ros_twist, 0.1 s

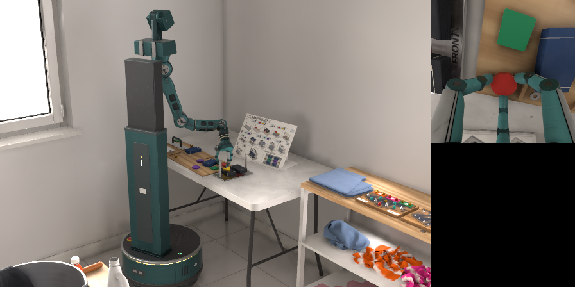R 264 -328 24, 0 0 -100, 65 76 0, 45, tips 0 -30 152, 28 16 152, -26 15 152. Base. Camera -2678 -1930 1288, 82 47 -32, 49 -87 0

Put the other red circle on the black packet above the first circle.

twist: {linear: {x: -0.032, y: -0.056, z: 0.079}, angular: {x: 0.00, y: 0.01, z: 0.26}}
gripper: {position: 0.030}
thumb: {thumb_x: 0.000, thumb_y: 0.000, thumb_z: 0.000}
index: {index_x: 0.000, index_y: 0.000, index_z: 0.000}
middle: {middle_x: 0.000, middle_y: 0.000, middle_z: 0.000}
cmd_vel: {linear: {x: 0.000, y: 0.000}, angular: {z: 0.00}}
